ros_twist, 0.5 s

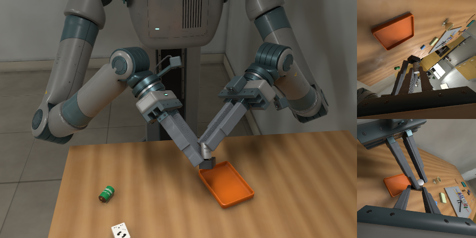R 625 -27 103, 64 51 -57, 76 -42 49, 39. L 619 -8 136, 57 -71 -42, 80 35 49, 19. Camera 1169 -151 615, -80 12 -59, 14 99 0

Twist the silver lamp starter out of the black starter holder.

right_twist: {linear: {x: 0.000, y: 0.000, z: 0.000}, angular: {x: 0.00, y: 0.00, z: 0.01}}
right_gripper: {position: 0.000}
left_twist: {linear: {x: -0.004, y: 0.001, z: 0.007}, angular: {x: 0.01, y: 0.00, z: -0.02}}
left_gripper: {position: 0.000}
